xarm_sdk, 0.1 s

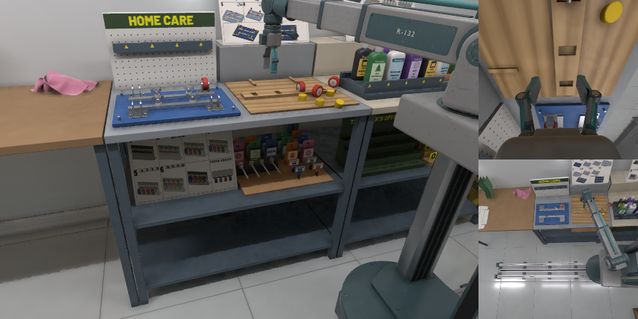R 301 -675 913, 1 0 -100, -3 100 0, 65. Base. Camera 744 518 1202, -23 -84 -49, -97 25 1
arm.set_servo_cartesian([300.9, -674.6, 912.8, -180.0, 0.3, -178.2])
arm.set_gripper_position(575)
base.move(0.0, 0.0, 0.0)

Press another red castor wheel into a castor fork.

arm.set_servo_cartesian([214.5, -662.9, 908.8, -180.1, 0.1, -178.1])
